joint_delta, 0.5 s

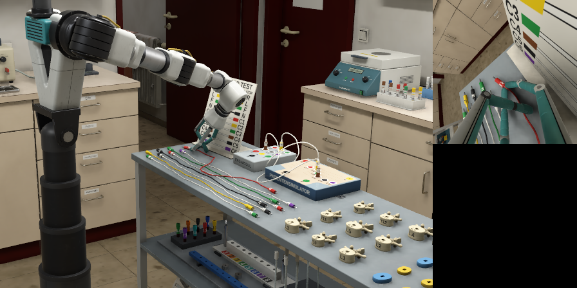R joints 70 -11 -85 19 115 -70 89, 633 175 11, -21 58 -78, 26 -74 -62, 33, tips 0 53 154, 7 3 197, -7 3 197. Torso joints 486. Base. Camera -837 -1829 763, 60 75 -28, 79 -62 2

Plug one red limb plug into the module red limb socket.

R495500523502474499504498t500500500i496504500m507501498 B500500500
